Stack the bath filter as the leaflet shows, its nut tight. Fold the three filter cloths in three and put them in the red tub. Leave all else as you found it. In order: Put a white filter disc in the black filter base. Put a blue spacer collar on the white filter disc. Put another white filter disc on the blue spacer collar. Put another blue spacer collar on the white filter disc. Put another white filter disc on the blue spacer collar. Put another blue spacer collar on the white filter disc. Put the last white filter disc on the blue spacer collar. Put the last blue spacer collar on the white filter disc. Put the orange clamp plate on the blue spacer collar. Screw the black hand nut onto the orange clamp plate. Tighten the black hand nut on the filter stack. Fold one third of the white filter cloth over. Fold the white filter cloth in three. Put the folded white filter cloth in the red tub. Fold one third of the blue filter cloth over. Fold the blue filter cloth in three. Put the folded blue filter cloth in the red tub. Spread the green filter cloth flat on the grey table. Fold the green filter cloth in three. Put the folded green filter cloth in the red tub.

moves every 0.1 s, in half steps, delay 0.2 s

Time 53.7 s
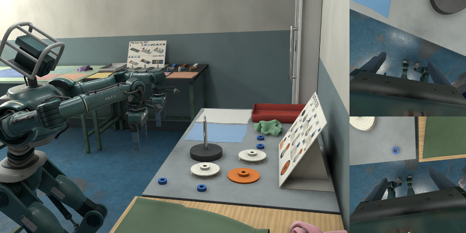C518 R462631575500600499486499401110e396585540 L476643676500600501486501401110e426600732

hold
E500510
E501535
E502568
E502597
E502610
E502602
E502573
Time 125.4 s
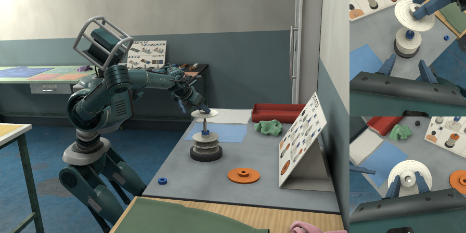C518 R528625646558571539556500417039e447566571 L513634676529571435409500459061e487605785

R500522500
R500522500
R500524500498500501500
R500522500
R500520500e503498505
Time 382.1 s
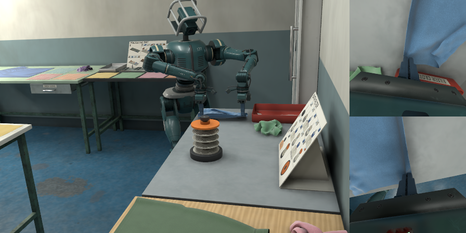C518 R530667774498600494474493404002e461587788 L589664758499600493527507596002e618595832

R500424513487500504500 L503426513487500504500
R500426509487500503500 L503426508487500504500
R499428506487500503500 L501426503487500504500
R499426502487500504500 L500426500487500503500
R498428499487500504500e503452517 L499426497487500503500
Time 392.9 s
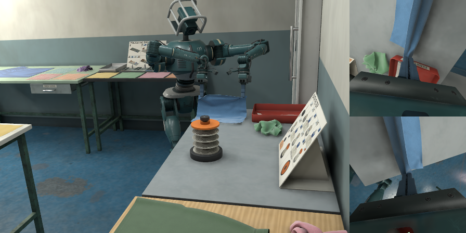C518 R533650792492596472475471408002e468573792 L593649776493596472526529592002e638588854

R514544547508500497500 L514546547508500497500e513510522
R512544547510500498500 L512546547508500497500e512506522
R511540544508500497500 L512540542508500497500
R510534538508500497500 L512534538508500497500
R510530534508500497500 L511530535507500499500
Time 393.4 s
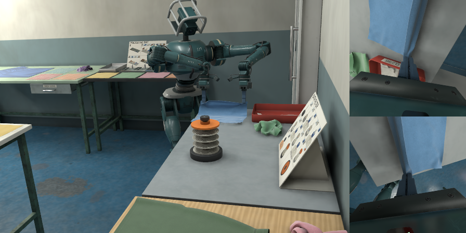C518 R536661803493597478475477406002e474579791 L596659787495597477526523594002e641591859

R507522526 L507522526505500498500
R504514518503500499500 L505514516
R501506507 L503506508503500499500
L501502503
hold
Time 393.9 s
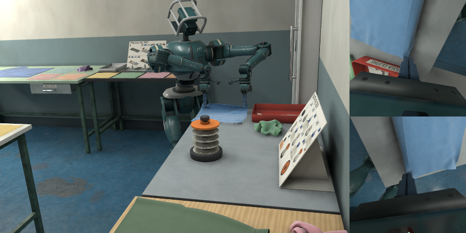C518 R538667810495598483475482405002e478584790 L598665794496598482527518595002e643593863

hold
R502506505 L502504505
R505512512 L505510512
R510520521502500501500 L510520521
R513524527503500499500e527512505 L515524528503500499500
R515526532505500498500 L518526531504500500500
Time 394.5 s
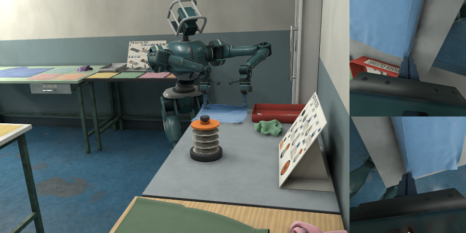C518 R539669812495598483475482405002e480586791 L599667796496598483527518595002e644594865

R517524533505500498500 L517524533505500498500
R515518532507500499500 L518520531506500496500
R515512528507500499500 L515510528508500497500
R512506522505500498500 L512504522
R508504515504500497500 L507502513503500499500
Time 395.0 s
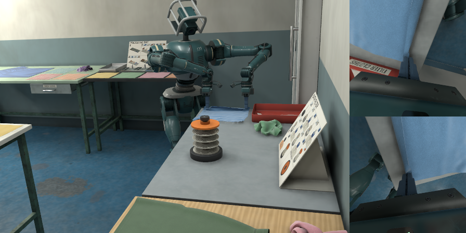C518 R543674820496599487475487404002e486590792 L603673804497599487527514595002e646595870

R504500506503500499500 L505502507503500499500
hold
hold
hold
R498496499503500499500 L499496497501500498500
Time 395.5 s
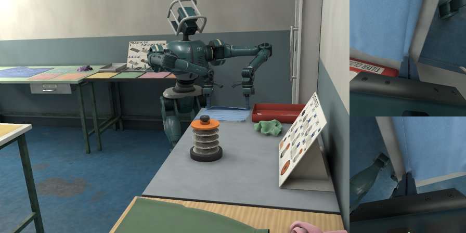C518 R545675822497599490474489404002e487591792 L604673806498599490527511596002e646596871

R498492495 L499492493504500497500
R496488489508500497500 L497486487508500497500
R495484484511500496500 L496482485510500498500
R493482479513500497500 L493482479513500497500
R492484476513500497500 L492484476513500496500
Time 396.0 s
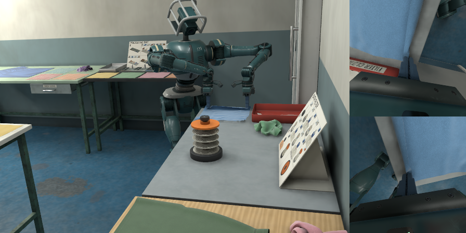C518 R544673821498600493474493404002e485590791 L604671805499600493527507596002e645595869

R492486471514500498500 L492486471513500496500
R491490469515500496500 L491488469513500496500
R489494468513500496500 L490492466513500496500
R488498467513500497500 L489498465513500496500
R489500465513500497500 L490502466513500497500
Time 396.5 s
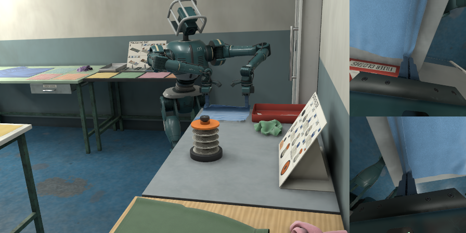C518 R542669814501600506474506404002e474591789 L602667798502600505527495596002e640593858

R490502466513500497500e472508497 L490504466513500497500
R489506468513500496500 L490506466513500496500e463500454
R490510470513500496500 L489510468512500495500e459500452
R489514472515500496500 L493514470512500495500
R493516474513500497500 L493518474513500496500
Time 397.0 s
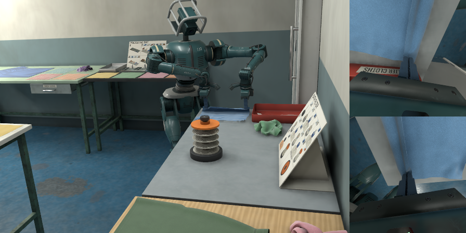C518 R539670805504598517474518405002e466594788 L599668789505598517527482595002e631594844

R493520479513500497500 L495520479513500496500
R493520483513500497500 L496520482511500496500
R495516488 L497516487506500496500
R497510492504500500500 L499512493505500498500
R499506497503500499500
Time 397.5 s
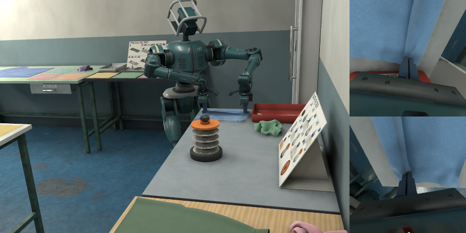C518 R537675799507596528475529408002e461602787 L597673783509596528526471592002e620598833

L501502498
hold
hold
R498500495492500503514 L498500495490500502514
R498498490481500506528 L498498490482500504528
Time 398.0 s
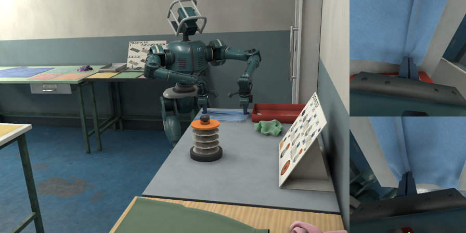C518 R537676799508595529475530408002e461602787 L597673782509595529526470592002e619599833

R499496488477500506500 L497496487477500506500
R498496486477500506525 L495496484477500506524
R496496482477500506500 L494494481477500506500
R496494482477500506500 L494492481479500507500
R497490487485500504500e511478501 L496490487486500506500
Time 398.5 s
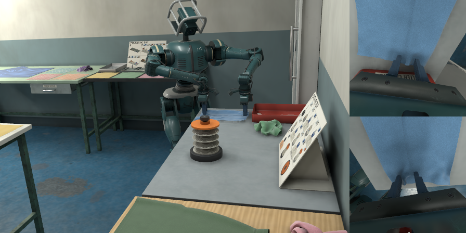C518 R537675796503599513474514404038e463598787 L596673779505599513527487595038e624597837

R497488492492500503500e506482501 L498488490492500503500
R496484489495500502500e502484501 L495482488495500502500
R496480487495500502493e497484501 L493480483495500502493
R492480476495500502500e493484501 L488480471495500502500
R488486467 L480486461496500500500
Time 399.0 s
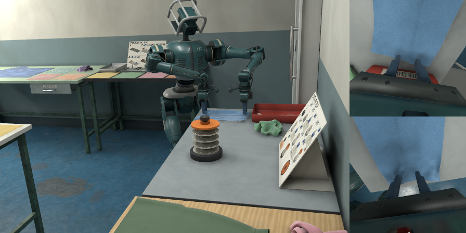C518 R536671792500600502474502403040e465592788 L595669775501600502527498596037e627595839

R482494455498500499497 L472494452497500501497
R481496450 L471500447
R481500450 L471502447
R480502454 L472502452
R486502466 L480502465
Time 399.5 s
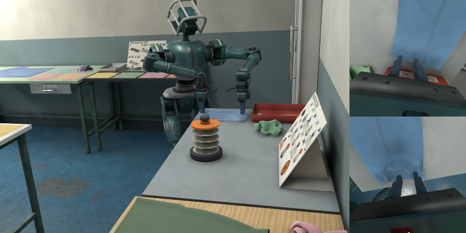C518 R531669781500600500474500403030e460592788 L588667763500600500527500596030e616597831

R491502478499500502500 L487502478
R495502488 L495502488
hold
L500500500
hold
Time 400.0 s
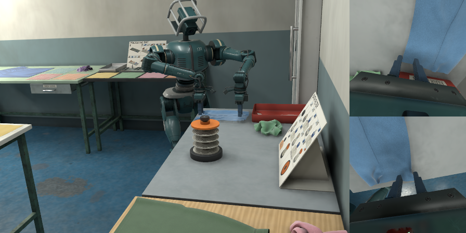C518 R529670776499600500474499403030e459592788 L585668757500600500527500596030e610599827

R500500500500500500497 L500500500500500500497
R503506499500500500497 L500506500
R503514499 L497514501e496500498
R504524500 L496524503
R503528499 L496528503
R502528501 L496528503
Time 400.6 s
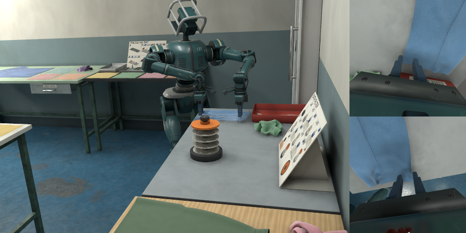C518 R529672776499600500474499403027e459594787 L585669757500600500527500596027e610599827

R502522501 L498522499
R500516500 L500518500
R500512500e504500500 L500514500
R500510500 L500508500
L500506500
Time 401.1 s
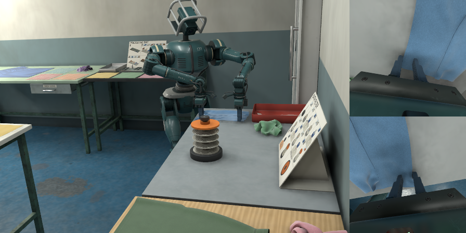C518 R530678776499600500474499403027e461596787 L584675758500600500527500596027e609602826

hold
R500506500
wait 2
R501504503500500500495 L501506503500500500496
L502506505500500500493
R502506505500500500493 L502506505
R502506505 L502506505500500500493
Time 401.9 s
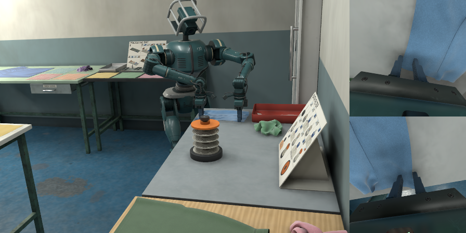C518 R530678776499600499474499403022e461596787 L585676758500600499527500596021e609602827

R501504507502500501496 L501506507
R501506507502500501493 L504506506500500500496
L504506506
R502504505500500500497 L504506506502500501497
R501506507 L503506508
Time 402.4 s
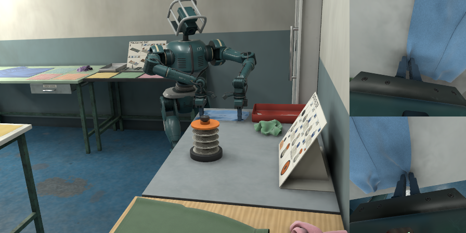C518 R530678777499600500474499403011e461596787 L585676759501600499527501596009e611602828

R500506509500500500497 L503506508502500501497
hold
L501506503501500498500
L501506503501500498504
hold
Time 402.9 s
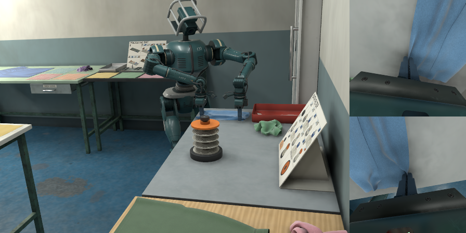C518 R531678778500600499474499403002e461596787 L585676760500600499527501596002e612602828

R499506502502500501504
hold
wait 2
R499500502499500502500 L501500503499500502500
R501494503496500503500 L503494504496500503500
R503484504492500503500 L504482506492500503500
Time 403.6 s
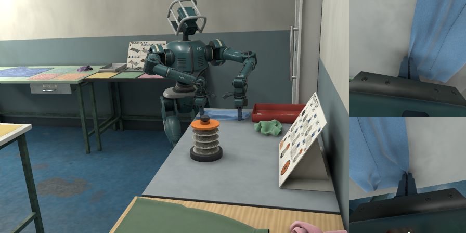C518 R531678778499600499474499403003e461596787 L585676760501600499527501596002e612602828

R505474507487500503500 L504470506487500503500
R506472510482500504500 L504466511482500504500e544472529
R506476514479500505500 L506470514481500506500e544472533
R505478516479500505500 L508474520481500506500e547482540
R505480516479500505500 L509476522481500506500e547488544
